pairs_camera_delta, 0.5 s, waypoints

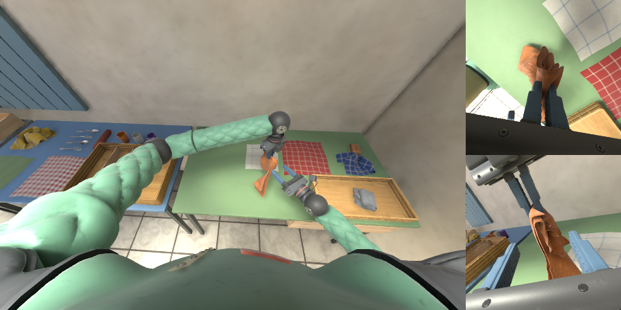R 226 73 749, -55 -64 54, 82 -30 49, 70. L 182 5 766, 2 63 78, 83 -44 34, 7. Base. Head 0 52. Camera 1668, 0 -61 -79

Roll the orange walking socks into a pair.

R: position x=+0 y=+0 z=+0 rotation rx=+0.1 ry=+0.0 rz=+0.0 grip=-1 | L: position x=+25 y=+27 z=-26 rotation rx=+0.0 ry=-0.1 rz=-0.1 grip=-2 | base forward=+0 left=+0 turn_left=+0.0
